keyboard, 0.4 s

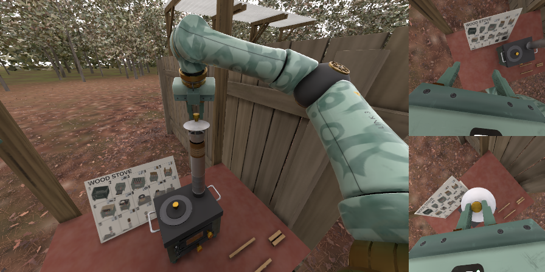R -27 156 432, 0 92 39, 100 0 -2, 23. L -437 129 214, -1 94 34, 100 1 1, 74. Base. Head -29 29. Camera 752, 0 48 88, 100 0 0

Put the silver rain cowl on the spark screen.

R> f19 x10
